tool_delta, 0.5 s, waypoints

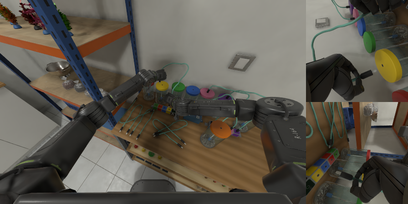R 116 508 458, 34 68 65, -86 -4 50, 0, tips 15 31 90, 16 45 92, 6 38 53, -9 36 47, -18 35 43. L 49 411 587, -5 53 84, -99 7 -10, 0, tips 15 -30 91, 16 -44 93, 5 -38 53, -9 -37 47, -18 -35 42. Base. Head 0 49. Camera 672, 0 75 66, 100 0 0

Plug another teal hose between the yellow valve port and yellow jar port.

R512502553500462501500t504527477i507474474m500500500r500500500l500500500 L489473516508493509500t501487493i503513491m500500500r500500500l501501501 B500500500 E501500
